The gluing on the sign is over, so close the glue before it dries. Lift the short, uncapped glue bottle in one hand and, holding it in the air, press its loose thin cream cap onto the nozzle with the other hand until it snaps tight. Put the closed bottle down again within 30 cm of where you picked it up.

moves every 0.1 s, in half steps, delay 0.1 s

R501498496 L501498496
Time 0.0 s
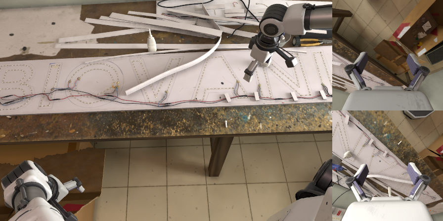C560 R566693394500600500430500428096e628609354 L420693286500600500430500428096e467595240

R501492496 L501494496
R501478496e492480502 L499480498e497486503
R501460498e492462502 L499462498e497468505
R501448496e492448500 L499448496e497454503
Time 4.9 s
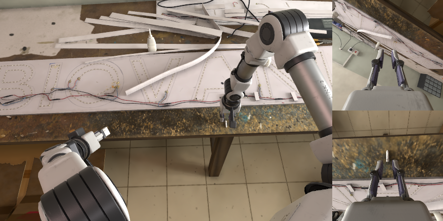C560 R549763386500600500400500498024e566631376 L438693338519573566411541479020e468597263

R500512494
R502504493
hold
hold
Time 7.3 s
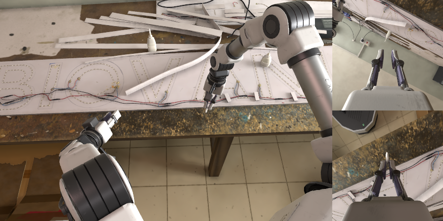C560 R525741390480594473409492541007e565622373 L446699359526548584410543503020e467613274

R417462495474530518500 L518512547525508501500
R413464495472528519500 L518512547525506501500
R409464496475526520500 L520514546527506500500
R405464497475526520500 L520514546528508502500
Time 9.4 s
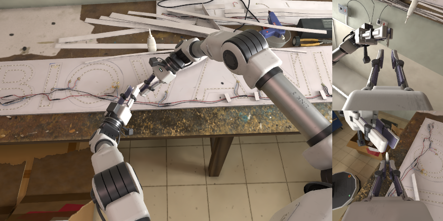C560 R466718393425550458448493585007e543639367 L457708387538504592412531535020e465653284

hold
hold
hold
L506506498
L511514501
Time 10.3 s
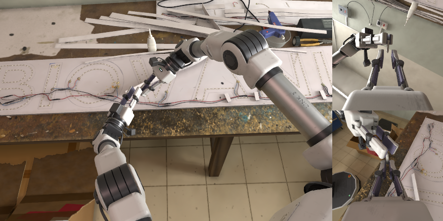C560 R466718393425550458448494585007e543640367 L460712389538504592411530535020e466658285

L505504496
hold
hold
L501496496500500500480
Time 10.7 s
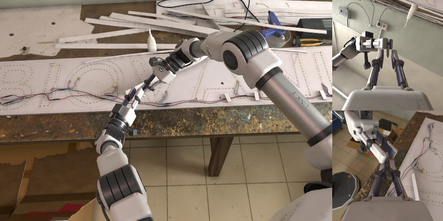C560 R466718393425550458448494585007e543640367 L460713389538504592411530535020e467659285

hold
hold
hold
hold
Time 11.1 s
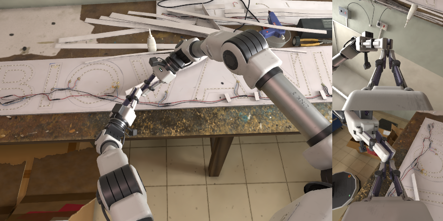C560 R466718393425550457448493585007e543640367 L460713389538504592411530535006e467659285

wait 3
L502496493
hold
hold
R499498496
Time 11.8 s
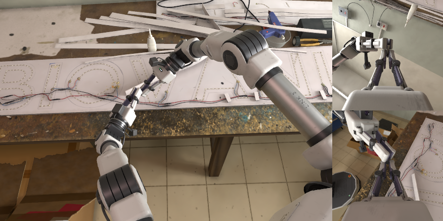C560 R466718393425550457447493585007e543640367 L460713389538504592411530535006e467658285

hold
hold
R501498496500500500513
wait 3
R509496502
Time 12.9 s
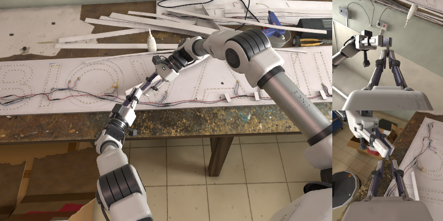C560 R470718396424550458449494586020e546639369 L460713389538504592411530535005e467658285

R594512535501534502500
R595518530500538500534 L499498496499500502500
R593520526498540501500 L494500495495500506500
R593522526498540501528 L489504497491500511500
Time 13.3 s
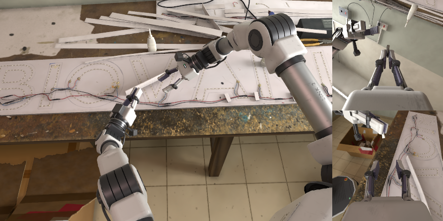C560 R490722404415548479472493596060e566631376 L460713389538505592411529535005e466658285

R594522528501540502500 L485506498485500519500
R596524528501540502500 L481510499480500525500
R596522528500540500500 L479510498479500527500
R596522528498540501500 L477512499477498528500
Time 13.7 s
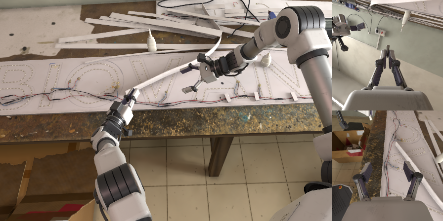C560 R509726410412547503500493600080e584631380 L457715390537520591408521533005e466655284

R595522526498540501500 L475512499478498530500
R595522526501540502500 L475512499478498530500
R596522528501540502500 L476512497479500527500
R596522528501540502500 L480508497483498522500
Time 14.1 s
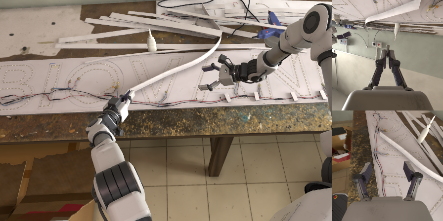C560 R529731416415546527528494596080e602635381 L452718390530540586405507530005e466652285

R596522528498540501500 L486506496488498516500
R596522528498540501500 L493502496493498511500
R598520527501540502500
R598520527501540502500
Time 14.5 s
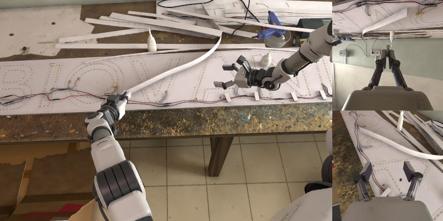C560 R548736422425545549553496585080e619640379 L449720391525550583404500529005e467652285

R598520527501540502500
R598522527500542500500
R598522527500542500500
R596520530501542502500
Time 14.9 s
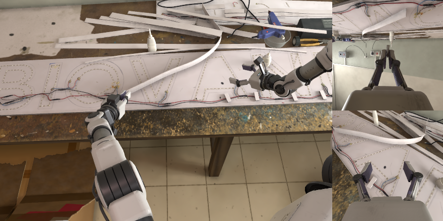C560 R567741428441544567574497567080e630646376 L449720391525550583404500529005e467652285

R597518532501542502500
R598518534499540502500
R596520536499540502500
R596518540501540502500
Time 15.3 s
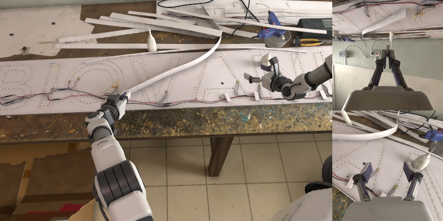C560 R587746435460544580589499545080e635650374 L449720391525550583404500529005e467652285

R590516544500538500500
R578512544500530500500
R558508535500518500500
R535504521502508499500
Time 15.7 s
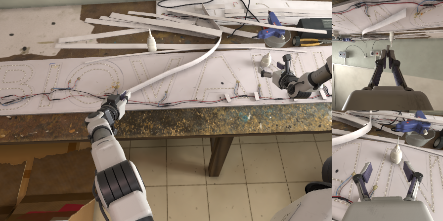C560 R602750442477544587597500525080e633651375 L449720391525550583404500529005e467652285

R515498508
hold
hold
hold
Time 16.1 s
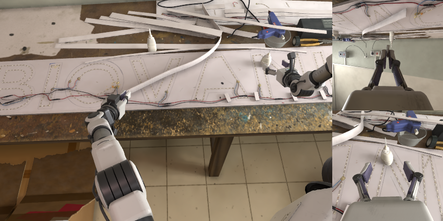C560 R607751445480544588598500522080e632652376 L449720391525550583404500529005e467652285

hold
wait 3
R499494498
R499492498 L504498493
hold
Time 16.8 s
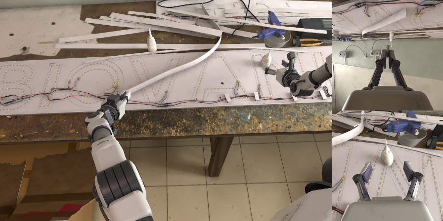C560 R607751446480544588598499522080e632652376 L449720391525550583404500529005e467652285

hold
hold
R498506507500500500486
R495516518
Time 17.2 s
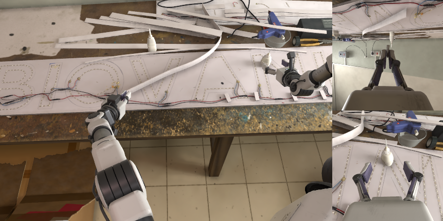C560 R607751446480544588598500522080e631652376 L449720391525550583404500529005e467651285

R489524534
R488526543
R487522546
R489516541
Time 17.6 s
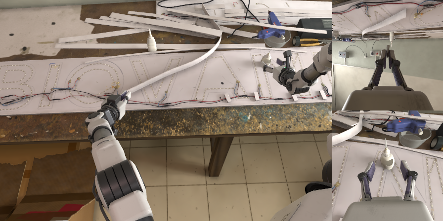C560 R605755452480544588597500522066e619656380 L449720391525550583404500529005e467651285

R493510531
R496506520
hold
hold
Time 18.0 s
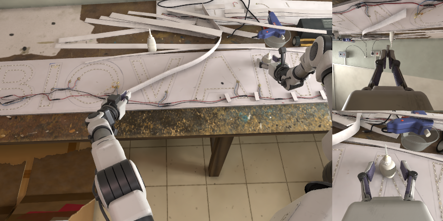C560 R603759460480544588597500522066e610662382 L449720391525550583404500529005e467651285

R499496498500500500500
R501496498500500500460
R501496498500500500460
R501496496500500500460
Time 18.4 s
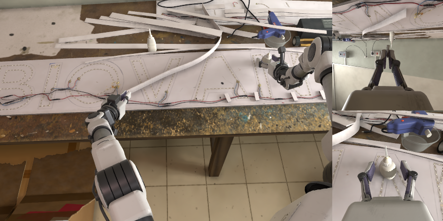C560 R603759460480544588597500522058e610662382 L449720391525550583404500529005e467651285

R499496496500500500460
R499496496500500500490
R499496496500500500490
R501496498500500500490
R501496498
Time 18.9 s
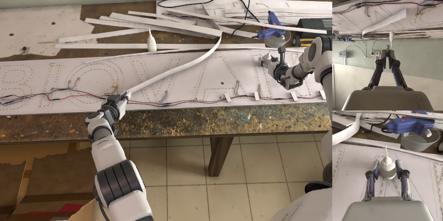C560 R603759460480544587598500522041e610661382 L449720391525550583404500529005e467651285

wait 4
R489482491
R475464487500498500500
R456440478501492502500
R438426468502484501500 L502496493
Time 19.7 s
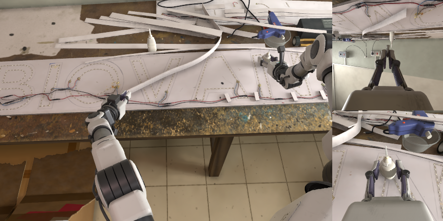C560 R600755459480545587597500523042e613655382 L449720391525550583404500529005e467651285

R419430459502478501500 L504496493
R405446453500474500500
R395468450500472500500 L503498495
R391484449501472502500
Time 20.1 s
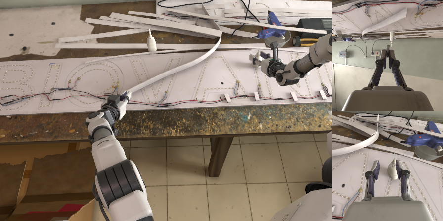C560 R586744452470544584594500534042e619647380 L450720390525550583404500529005e467651285

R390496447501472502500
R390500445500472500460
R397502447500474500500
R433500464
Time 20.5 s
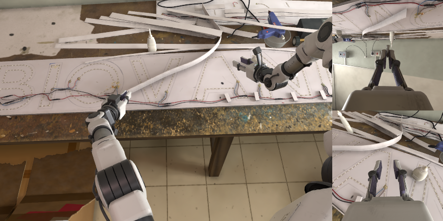C560 R562743441453544577585500552017e604643382 L449720391525550583404500529005e467651285

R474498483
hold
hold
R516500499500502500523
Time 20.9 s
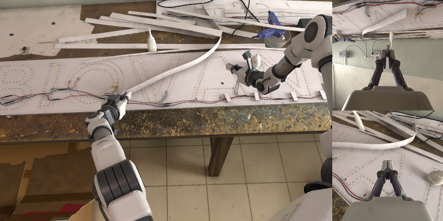C560 R556743438450544574583500556000e601643383 L450720391525550583404500529005e467651285

R535502500500504500540
R567508501500506500540
R594512501500506500540
R613516502500508500528
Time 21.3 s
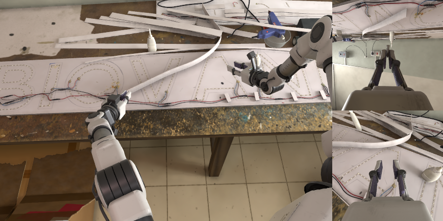C560 R565744439452544576584500554046e612646381 L449720391525550583404500529005e467651285

R619516506502508499525
R613518516502508499500
R601518524500508500500
R576514525
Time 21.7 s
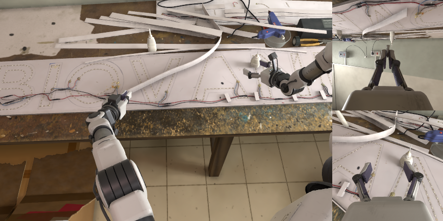C560 R588749442455544578587500549080e629651377 L450720391525550583404500529005e467651285

R549508519500504500500
R524500510 L500498494
hold
hold
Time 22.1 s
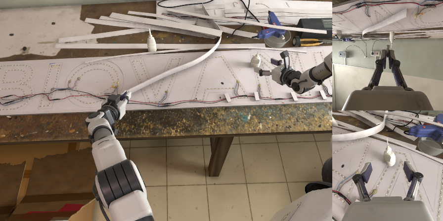C560 R597751446457544579588500548080e630653376 L449720391525550583404500529005e467651285

R501496496
hold
hold
hold
R495504506501502498486
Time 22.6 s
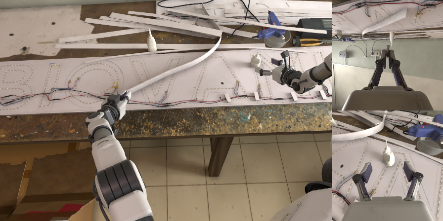C560 R597751446457544579588500547080e630653376 L449720391525550583404500529005e467651285

R491514517501502496500
R484522532500500494500
R480526539500500492500
R478522540502502491500
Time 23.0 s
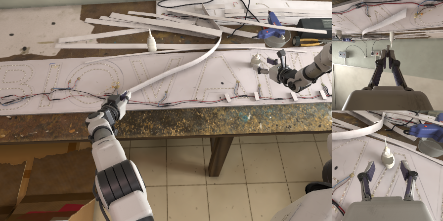C560 R594755452459545579588497547066e618656380 L449720391525550583404500529005e467651285

R479516535502502491500
R485510527
R491504517501502496500
R496500507
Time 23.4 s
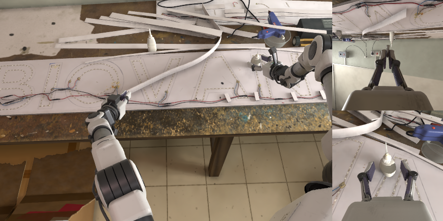C560 R591758458461546580588493547066e610660382 L449720391525550583404500529005e467651285

hold
hold
R499496496500500500460
R499496496500500500460
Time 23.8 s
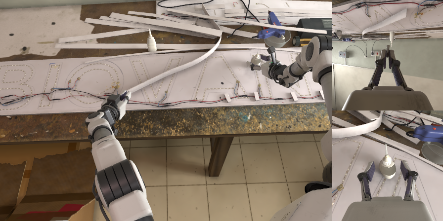C560 R591759459462546580588493546064e608661382 L449720391525550583404500529005e467651285

R499496496500500500460
R501496496500500500460
R501496496500500500490
R501496498500500500490
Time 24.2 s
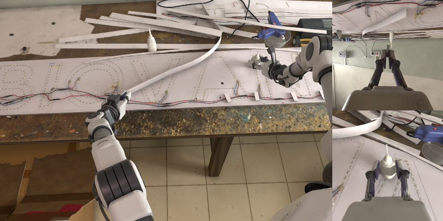C560 R590759459462546580588493546040e608661382 L449720391525550583404500529005e467651285

R499496498500500500490
hold
hold
R501496496
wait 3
R491480492
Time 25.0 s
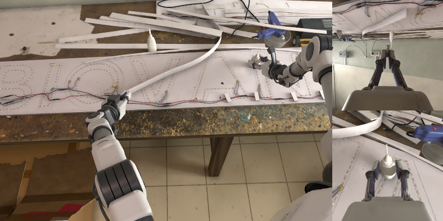C560 R590759459462547580588493546040e608661382 L449720391525550583404500529005e467651285

R477462486
R458440477500494500500 L500500494
R440426468501486502500 L500502492501500498500
R420432457501480502500
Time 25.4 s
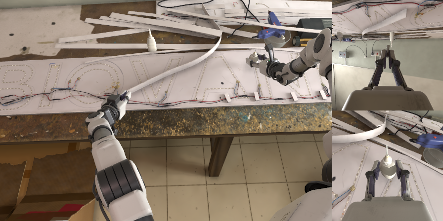C560 R583749455460547579587493549040e614651381 L449720391525550583404500529005e466652285

R406446451501476502500
R397468447499476502500 L501498496
R392484445499476502500
R391496443499478502500
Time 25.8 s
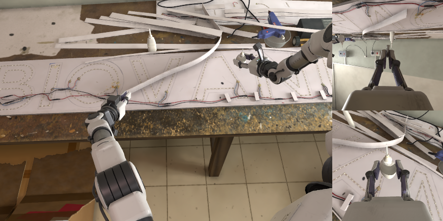C560 R563742446448547571579494562040e610644381 L449721391526549583404501529005e466653285

R391502441501478502500
R392504440501476502500
R392504438499476502500
R394502440499478502500
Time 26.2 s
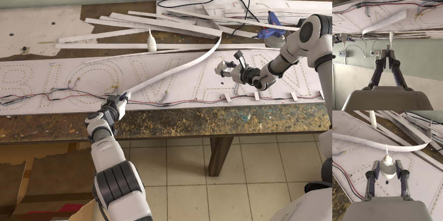C560 R542743435437546563569495573040e593642383 L449721391526549583404501529005e466652285

R393502442498478501500
R393504442498478501500
R393502442499478502500
R392502440501476502500
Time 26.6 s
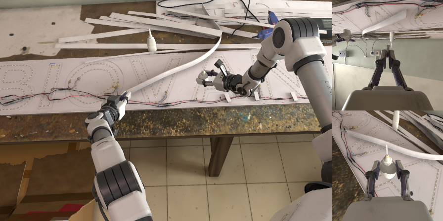C560 R521744424428546552557496582040e574642380 L449721391526549583404501529005e466652285

R392504440501476502500
R393502442499478502500
R396502443499478502500
R395502442499478502500
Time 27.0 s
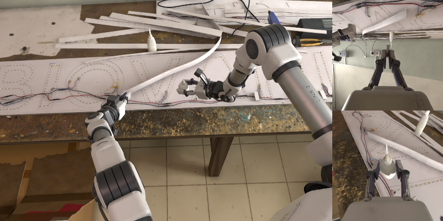C560 R499745412421546540544497590040e556644375 L449721391526549583404501529005e467652285

R395502442501478502500
R395502442501478502500
R396502443501478502500
R394502444499478502500
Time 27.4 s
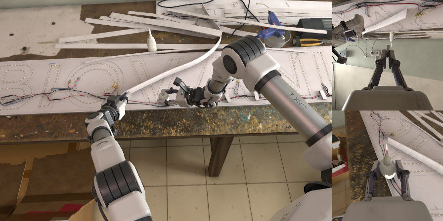C560 R480746403416545530532498595040e544646368 L449721391526549583404501529005e467652285

R394502444498478501500
R395498450498480501500
R400494459501480502500
R422490475501484502500
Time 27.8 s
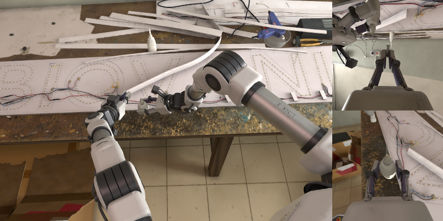C560 R457747392412545515516499599040e530652358 L449721391526549583404501529005e467652285

R447488491501490502500
R475490499
R490492501500498500500
R498494499
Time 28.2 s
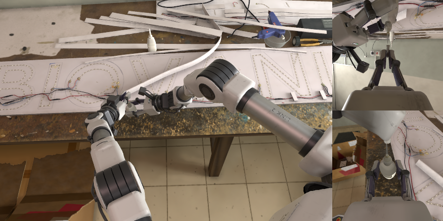C560 R449746391411544510511499599040e527654355 L449721391526549583404501529005e467652285

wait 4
R501498498
hold
hold
hold
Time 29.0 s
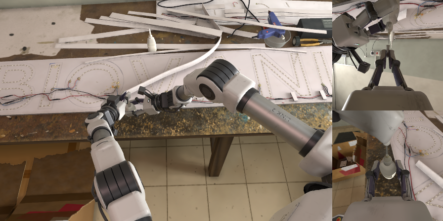C560 R449746391411544510511500599040e527654355 L449721391526549583404501529005e467652285

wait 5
L500496494499500498500
hold
L500500494499500498500
L502504493
L502506493
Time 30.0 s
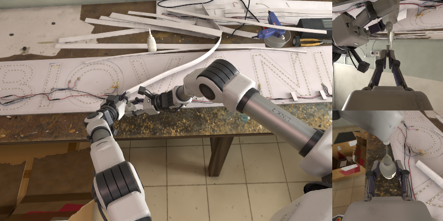C560 R449746391411544510511499599040e527654355 L449721391526549583404502529005e466653285

L502506493
hold
hold
hold
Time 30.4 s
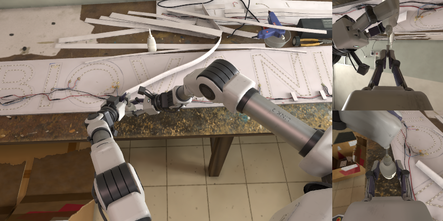C560 R449746391411544510511500599040e527654355 L448722391526550583404502529005e466655285

hold
L502506493
L502514493
L502518493
L504516493
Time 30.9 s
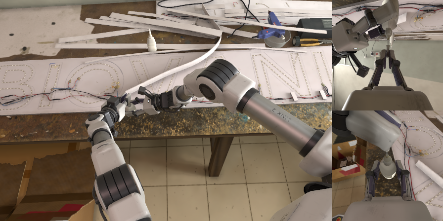C560 R449746391411544510511500599040e527654355 L448725391526550583404502529005e466657284

L504512493
L504512493
L502512493
L502514493
